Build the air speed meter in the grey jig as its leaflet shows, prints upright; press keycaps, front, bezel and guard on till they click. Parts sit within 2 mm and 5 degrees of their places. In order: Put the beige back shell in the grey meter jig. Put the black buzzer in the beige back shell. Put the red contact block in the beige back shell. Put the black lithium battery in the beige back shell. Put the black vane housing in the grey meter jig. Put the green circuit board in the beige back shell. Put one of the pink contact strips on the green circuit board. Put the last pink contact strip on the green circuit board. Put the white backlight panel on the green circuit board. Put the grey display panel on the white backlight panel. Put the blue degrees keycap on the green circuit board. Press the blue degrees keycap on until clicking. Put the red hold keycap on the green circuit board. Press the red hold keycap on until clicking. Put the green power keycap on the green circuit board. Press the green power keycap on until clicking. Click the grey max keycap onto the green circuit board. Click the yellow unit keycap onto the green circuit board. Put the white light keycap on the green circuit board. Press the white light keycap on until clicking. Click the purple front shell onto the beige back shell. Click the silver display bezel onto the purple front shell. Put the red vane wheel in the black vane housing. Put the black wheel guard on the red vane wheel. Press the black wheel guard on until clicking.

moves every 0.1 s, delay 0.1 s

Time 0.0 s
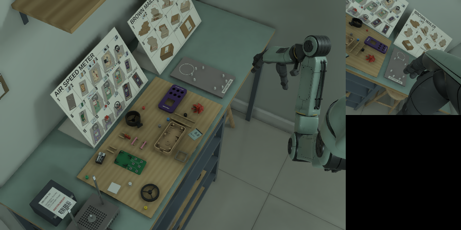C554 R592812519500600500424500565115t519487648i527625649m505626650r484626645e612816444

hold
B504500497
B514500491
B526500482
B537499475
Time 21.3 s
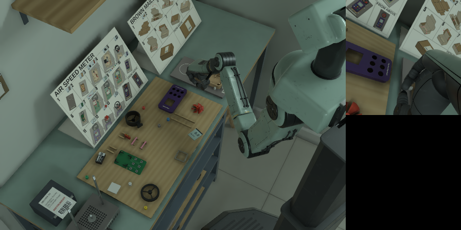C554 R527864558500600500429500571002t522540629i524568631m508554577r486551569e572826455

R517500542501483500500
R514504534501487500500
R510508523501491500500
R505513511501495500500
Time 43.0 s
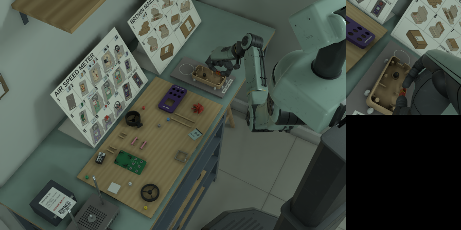C554 R550865573499600499417499556010t523535629i524574631m508554576r486552567e580817475

R500508500
hold
hold
hold
R499502500498499502500
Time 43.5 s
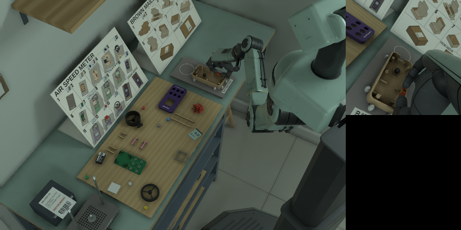C554 R551868574499600500418500557010t523535629i524574631m508554576r486552567e580818475

R499504501497499503500
R500503501498499502500
R500502500
R500501500
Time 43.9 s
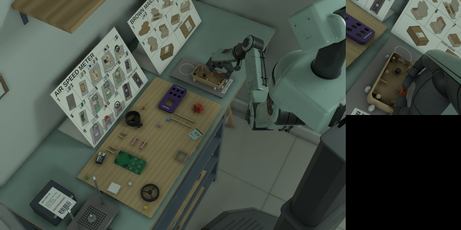C554 R550869574497600497417499556010t523535629i524574631m508554576r486552567e580816477

R500501500
hold
R499501499
R500501499
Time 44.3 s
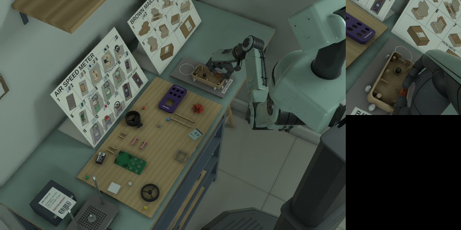C554 R550870574497600497417499556010t523535629i524574631m508554576r486552567e581816477

hold
hold
R500501500
hold
hold
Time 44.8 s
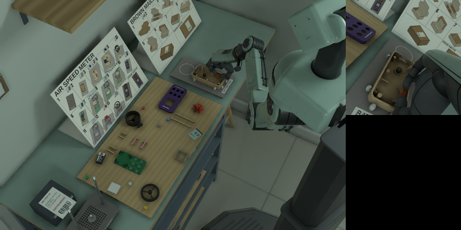C554 R550870574497600497417499556010t523535629i524574631m508554576r486552567e581816477

hold
Rt500502499i501497498
Rt499500500i500499500
Rt500499500i500501500
hold
